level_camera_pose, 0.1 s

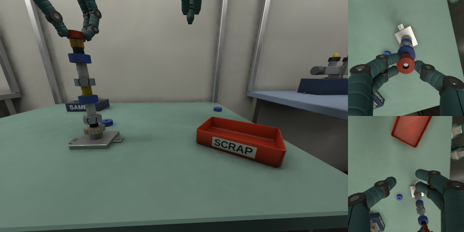R 36 -135 327, 0 100 0, -9 0 -100, 30, tips 0 -24 145, 12 23 147, -12 23 147. L -201 -88 293, 1 100 1, -44 1 -90, 21, tips 0 21 146, 12 -17 147, -12 -18 147. Base. Head -19 18. Camera 164, 0 30 95, 100 0 0
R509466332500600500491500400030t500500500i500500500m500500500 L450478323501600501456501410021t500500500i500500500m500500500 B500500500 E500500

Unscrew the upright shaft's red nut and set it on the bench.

R509466332500600500491500400031i500501500m500501500 L450478323501600501462501408002t500468484i500522490m500523490 E501500
